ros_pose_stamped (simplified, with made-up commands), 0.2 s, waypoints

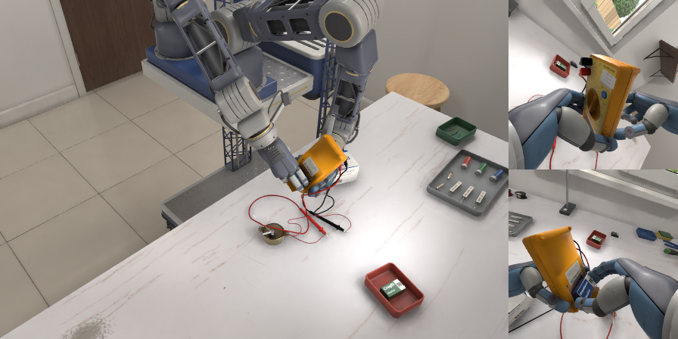R 349 496 139, -51 -5 -86, 28 93 -22, 39, tips 13 16 104, 19 68 105, 5 68 105, -9 37 47. L 324 502 126, 98 -21 5, -21 -93 29, 67, tips 13 -1 104, 17 -83 106, 3 -78 105, -11 -78 102. Camera 914 975 791, -51 -56 -66, -73 68 -1
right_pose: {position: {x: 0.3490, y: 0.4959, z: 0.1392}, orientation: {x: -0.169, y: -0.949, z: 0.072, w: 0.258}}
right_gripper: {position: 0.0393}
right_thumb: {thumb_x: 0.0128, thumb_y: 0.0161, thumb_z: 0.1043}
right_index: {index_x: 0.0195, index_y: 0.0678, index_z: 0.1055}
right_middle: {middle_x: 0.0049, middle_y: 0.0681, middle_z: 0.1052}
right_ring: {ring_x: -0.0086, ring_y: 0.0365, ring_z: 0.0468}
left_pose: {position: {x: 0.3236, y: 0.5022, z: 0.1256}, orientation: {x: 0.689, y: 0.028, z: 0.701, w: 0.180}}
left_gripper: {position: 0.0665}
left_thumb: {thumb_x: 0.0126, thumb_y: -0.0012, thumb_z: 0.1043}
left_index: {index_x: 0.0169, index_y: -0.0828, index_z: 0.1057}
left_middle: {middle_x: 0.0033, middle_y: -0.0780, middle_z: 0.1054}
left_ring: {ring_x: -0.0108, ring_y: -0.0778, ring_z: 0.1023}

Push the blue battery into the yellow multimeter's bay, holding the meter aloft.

right_pose: {position: {x: 0.3396, y: 0.4958, z: 0.1359}, orientation: {x: -0.173, y: -0.939, z: 0.068, w: 0.288}}
right_gripper: {position: 0.0248}
right_thumb: {thumb_x: 0.0160, thumb_y: 0.0478, thumb_z: 0.0930}
right_index: {index_x: 0.0184, index_y: 0.0503, index_z: 0.1024}
right_middle: {middle_x: 0.0050, middle_y: 0.0501, middle_z: 0.1000}
right_ring: {ring_x: -0.0086, ring_y: 0.0366, ring_z: 0.0469}
left_pose: {position: {x: 0.3237, y: 0.5022, z: 0.1257}, orientation: {x: 0.689, y: 0.028, z: 0.701, w: 0.180}}
left_gripper: {position: 0.0516}
left_thumb: {thumb_x: 0.0145, thumb_y: -0.0387, thumb_z: 0.0982}
left_index: {index_x: 0.0180, index_y: -0.0700, index_z: 0.1079}
left_middle: {middle_x: 0.0032, middle_y: -0.0680, middle_z: 0.1041}
left_ring: {ring_x: -0.0102, ring_y: -0.0712, ring_z: 0.1021}
